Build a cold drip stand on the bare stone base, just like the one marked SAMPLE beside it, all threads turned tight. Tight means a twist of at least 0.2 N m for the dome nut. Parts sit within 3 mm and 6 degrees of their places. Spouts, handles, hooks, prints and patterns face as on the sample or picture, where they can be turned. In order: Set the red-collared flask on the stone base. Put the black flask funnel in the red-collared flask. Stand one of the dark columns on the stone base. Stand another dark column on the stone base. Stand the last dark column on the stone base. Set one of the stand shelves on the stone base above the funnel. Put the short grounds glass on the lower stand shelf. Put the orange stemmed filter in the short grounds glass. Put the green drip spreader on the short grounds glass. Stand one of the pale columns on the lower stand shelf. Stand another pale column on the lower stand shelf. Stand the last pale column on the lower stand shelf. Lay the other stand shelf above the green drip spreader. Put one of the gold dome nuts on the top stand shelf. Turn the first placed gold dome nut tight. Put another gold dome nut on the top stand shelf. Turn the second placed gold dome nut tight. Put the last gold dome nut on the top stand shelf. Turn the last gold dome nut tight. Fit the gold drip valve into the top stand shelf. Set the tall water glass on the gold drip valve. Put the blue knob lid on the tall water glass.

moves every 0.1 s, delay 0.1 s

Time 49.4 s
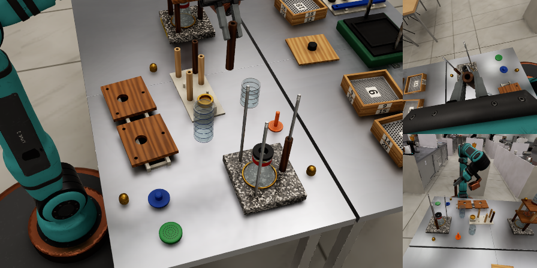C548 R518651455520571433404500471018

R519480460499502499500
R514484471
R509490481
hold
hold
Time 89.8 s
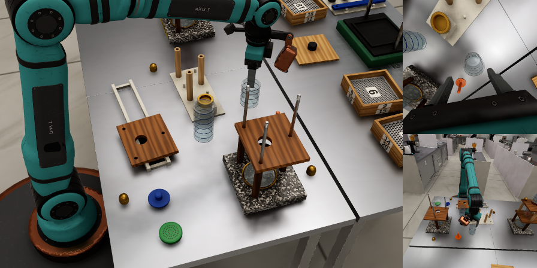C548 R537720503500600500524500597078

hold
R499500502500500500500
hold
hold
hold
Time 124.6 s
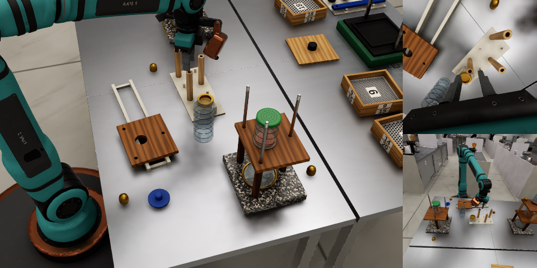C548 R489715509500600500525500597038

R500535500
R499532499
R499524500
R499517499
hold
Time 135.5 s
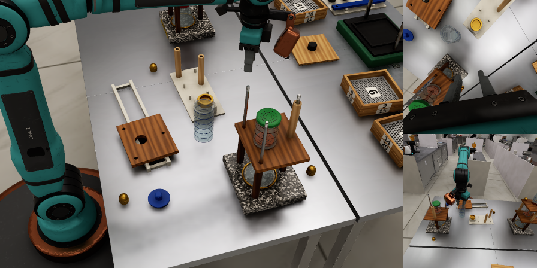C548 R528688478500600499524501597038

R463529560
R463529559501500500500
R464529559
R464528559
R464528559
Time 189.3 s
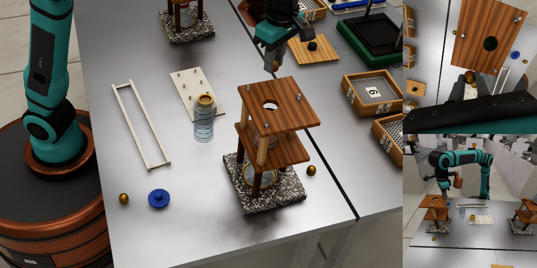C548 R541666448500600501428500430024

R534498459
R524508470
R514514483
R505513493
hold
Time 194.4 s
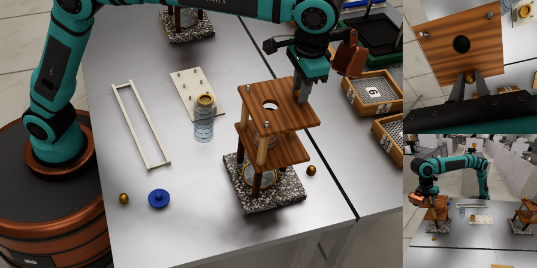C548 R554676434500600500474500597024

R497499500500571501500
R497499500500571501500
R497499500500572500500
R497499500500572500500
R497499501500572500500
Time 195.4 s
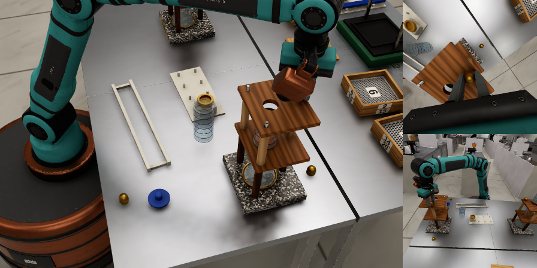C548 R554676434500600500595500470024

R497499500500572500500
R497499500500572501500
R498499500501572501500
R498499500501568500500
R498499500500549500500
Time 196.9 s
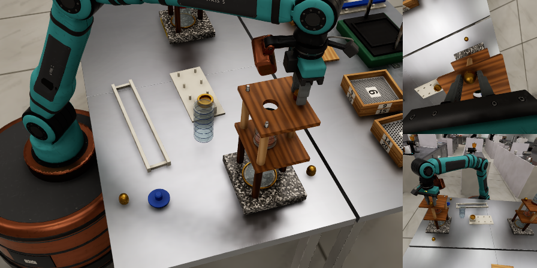C548 R553676434500600500521500402034

R498498500500426500500
R498498500500426500500
R498498500500426500500
R499499501500426500500
R499499501500427499500
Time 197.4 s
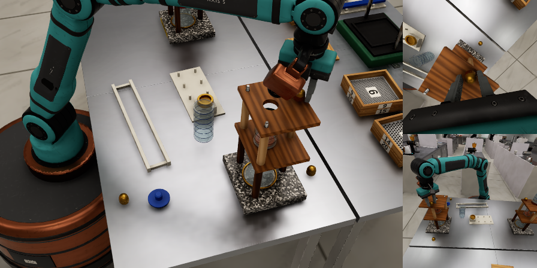C548 R553676434500600500595500469034

R499499501500427499500
R498498500500427499500
R498498500500426500500
R498498500500426500500
R499498500500426500500
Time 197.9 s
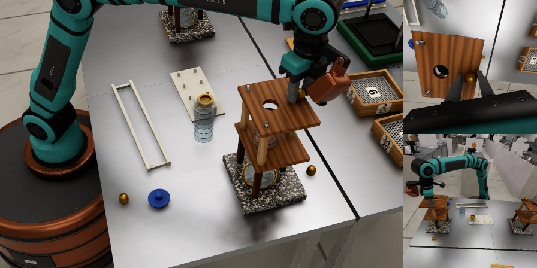C548 R553676434500600500575500567034

R499498500500426499500
R499498500500426499500
R498499500500427500500
R498499500500427500500
R498499500500427500500
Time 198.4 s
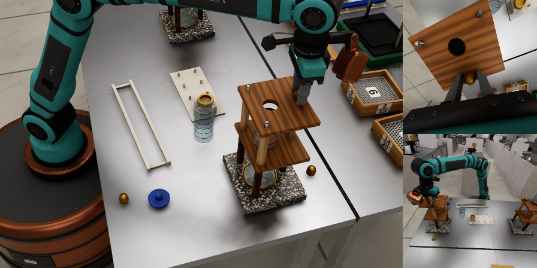C548 R553676434500600500479500598034

R499498500501426500500
R499498500501426500500
R499498500500426500500
R498499500500426500500
R498498501500427500500
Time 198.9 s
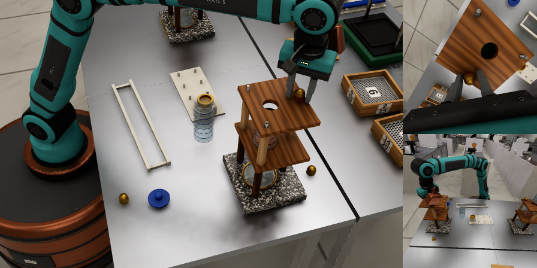C548 R554676434500600500405500531034

R498498501500430500500
R499498500500450500500
R499498500500472500500
hold
hold
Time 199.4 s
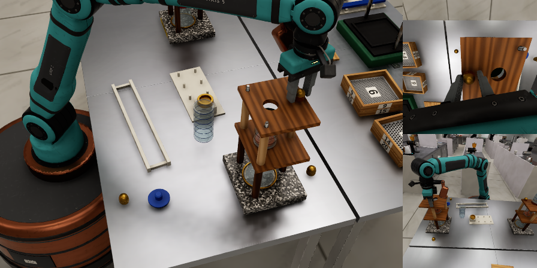C548 R553676434500600500414500450034

hold
R498499500500500500478
hold
R498499500
hold
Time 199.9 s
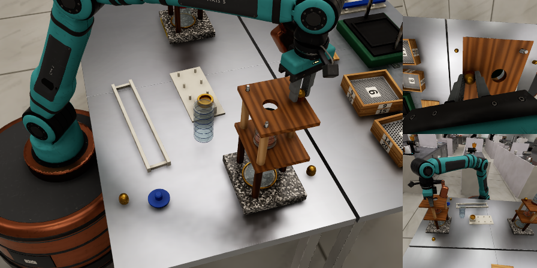C548 R554676434500600500415500447024

hold
hold
R498499500500522500500
R498499500500544500500
R498499500500562500500
R497499500500567500500
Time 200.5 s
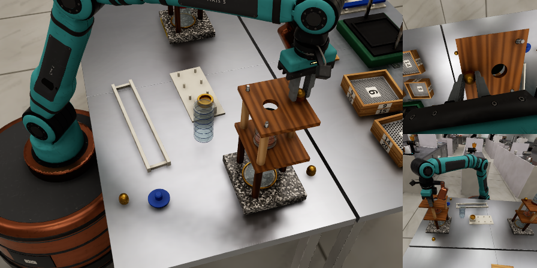C548 R554676434500600500404500472024

R497499500500569500500
R497499500500569500500
R497499500500569500500
R497499500500569500500
R497499500500569500500
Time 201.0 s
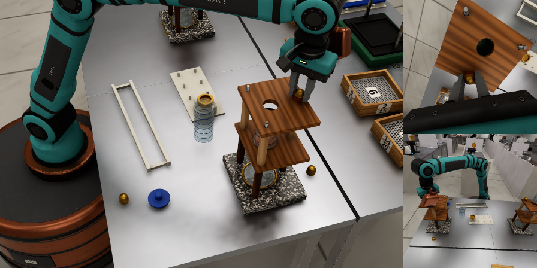C548 R554676434500600500422500563024

R497499500500569500500
R497499500500569500500
R497499500500570500500
R497499500500570500500
R497499500500569500500
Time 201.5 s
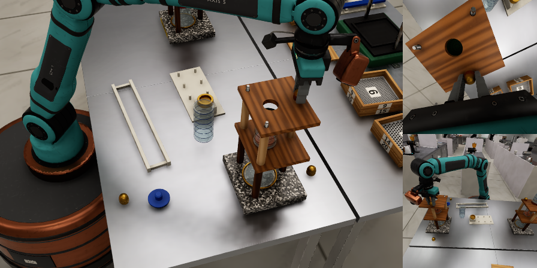C548 R554676434500600500509500600024

R497499500500569500500
R497499500500569500500
R497499500500569500500
R497499501500569500500
R497499501500569500500
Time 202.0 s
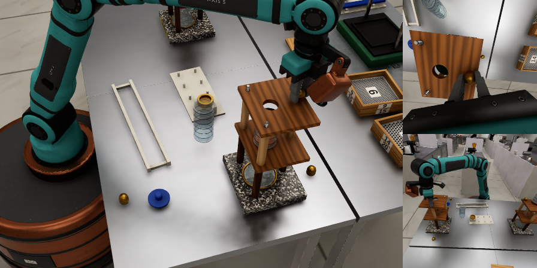C548 R554676434500600500587500549024

R497499501500570500500
R497499501500570500500
R497499501500570500500
R497499501500569500500
R497499500500569500500
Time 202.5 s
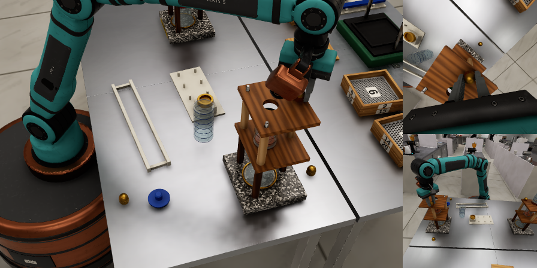C548 R554676434500600500589500455024

R497499500500569500500
R497499500500569500500
R498499500500569500500
R498499501500566500500
R498499500500548500500
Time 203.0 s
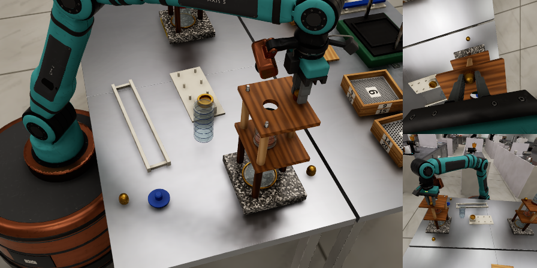C548 R554676434500600500514500401024

R498499500500527500510
R498499500500510500509
hold
hold
R498498501500496500500
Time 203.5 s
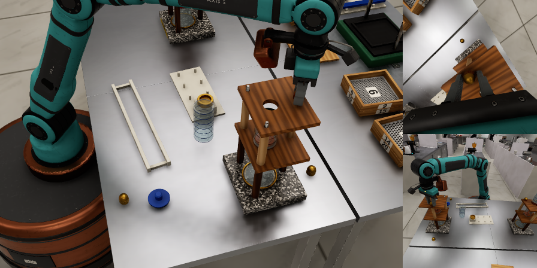C548 R553676434500600500481500402033

R498498500500477500500
R498498500500454500500
R499499500500437499500
R499499500500429499500
R499499501500427500500
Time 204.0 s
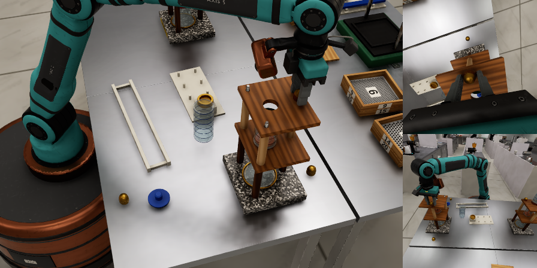C548 R553676434500600500530500405033

R498498501500426500500
R499498501500426500500
R498498500500426500500
R498498500500427500500
R498499500500427500500
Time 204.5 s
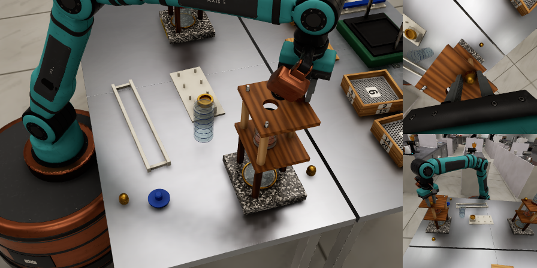C548 R553676434500600500598500479033

R499499500500427499500
R499498500500426499500
R499498500500426499500
R498498500500426500500
R498498500500426500500
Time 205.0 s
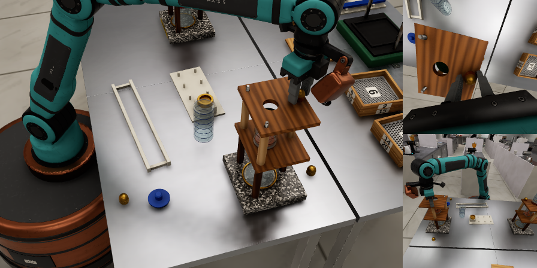C548 R554676434500600500567500574033

R498498500500426500500
R499498500500427499500
R499499500501427499500
R499499500501427500500
R498499500500426500500
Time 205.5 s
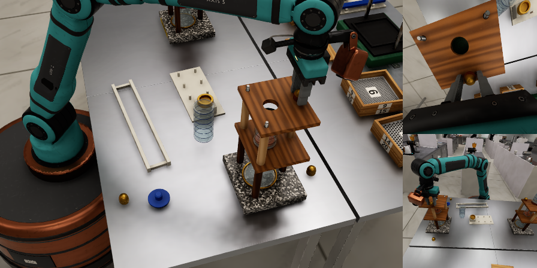C548 R553676434500600500470500595033

R498498501500426500500
R498498501500426500500
R499498500500426500500
R499499500500427500500
R499498500500427500500
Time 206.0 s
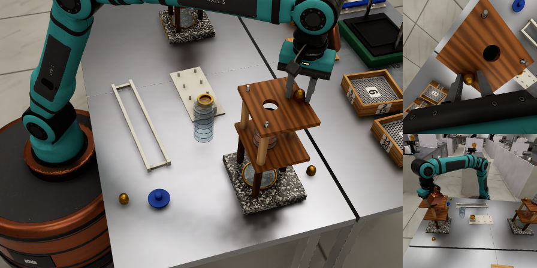C548 R553676434500600500402500521033

R498498500500430500500
R498498500500449500500
hold
hold
hold
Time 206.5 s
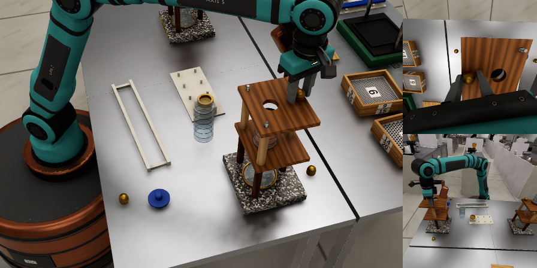C548 R553676434500600500414500449033

hold
R499498501500500500479
hold
hold
hold
hold
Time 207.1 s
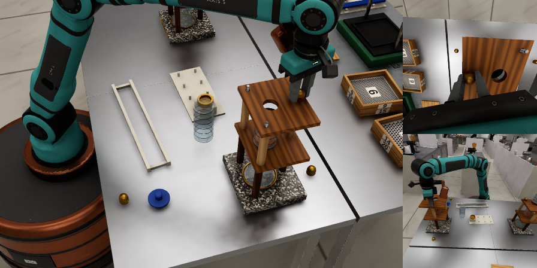C548 R554676434500600500414500448024

hold
R498498500500523500500
R498498500500547500500
R498498500500566500500
R497498500500572500500
R497498500500574500500
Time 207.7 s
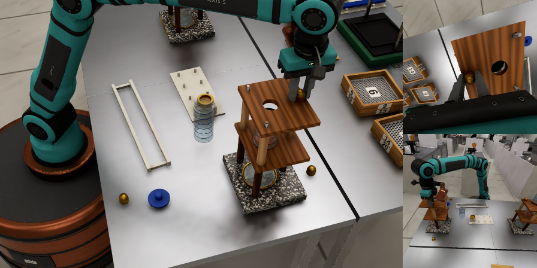C548 R554676434500600500401500485024

R497498500500574500500
R497498500500574500500
R497498500500574500500
R497498500500575500500
R497498500500575500500
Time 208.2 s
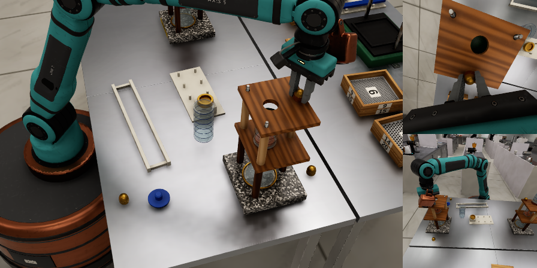C548 R554676434500600500437500577024

R497498500500575500500
R497499500500574500500
R497499500500574500500
R497498500500574500500
R497499500500575500500
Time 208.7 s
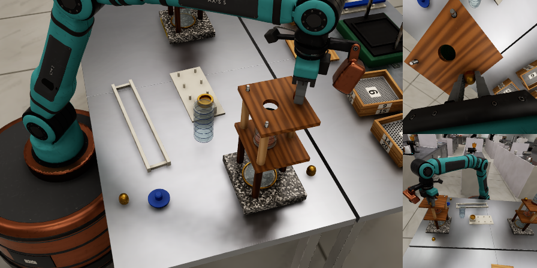C548 R554676434500600500535500594024

R497499500500572500500
R497498500500559500500
R497498501500544500500
R497498501500532500500
R497498501500527500500
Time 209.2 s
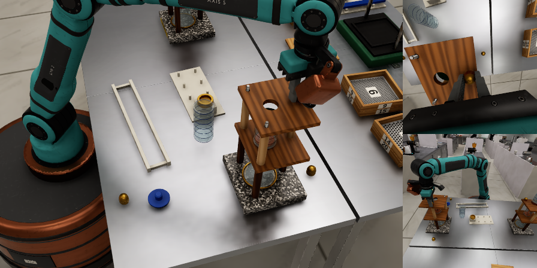C548 R554676434500600500596500529024

R497498501500525500500
R497498501500526500500
R497498501500538500500
R497499501500554500500
R497499501500567500500
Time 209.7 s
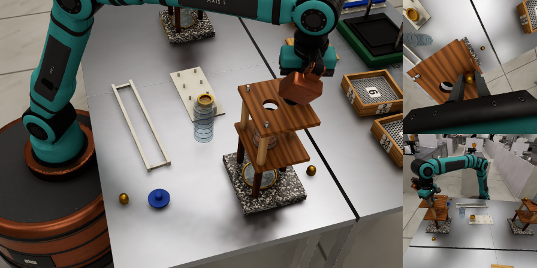C548 R554676434500600500600500491024

R497499501500572500500
R497499501500574500500
R498499500500574500500
R498499500500574500500
R498499500500572500500
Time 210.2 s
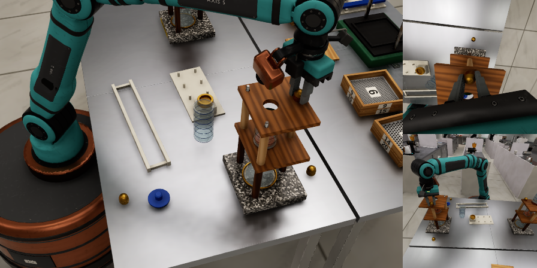C548 R554677434500600500548500412024

R498499500500554500500
R498499500500531500510
R498498500500512500509
hold
hold
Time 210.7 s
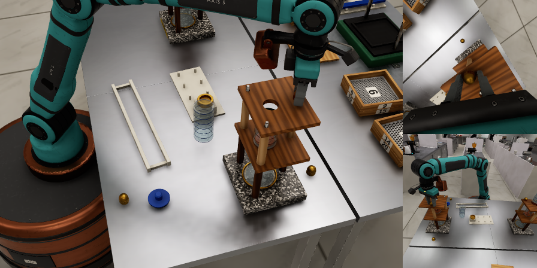C548 R553677434500600500482500402033

R499499501500498500500
R498499501500480500500
R498499500500459500500
R498498500500442500500
R499498500500434500500
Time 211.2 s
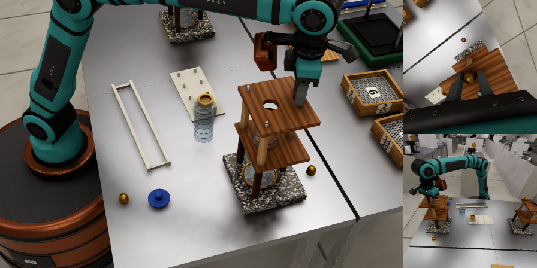C548 R553677434500600500499500400033

R499498500500432500500
R499499500500431500500
R498499500500431500500
R498499500500431500500
R498498501500431499500
